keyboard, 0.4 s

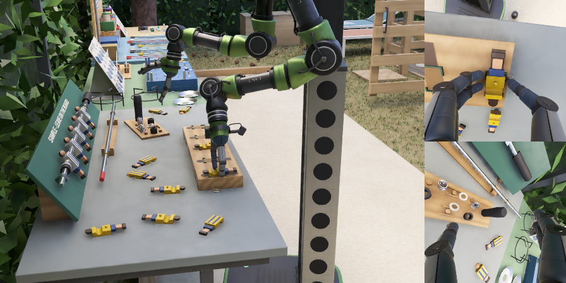R -262 518 2083, -68 71 19, -54 -66 51, 126, tips 0 -75 146, 12 74 147, -12 74 147. L 6 635 1476, 1 100 0, 15 0 -99, 40, tips 0 29 145, 12 -28 147, -12 -28 146. Base. Camera 1514, -1 35 94, 100 3 0

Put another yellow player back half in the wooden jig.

L> a54 r33 s12 e2 z6 thumb 0 4 0 index 0 -3 0 middle 0 -3 0
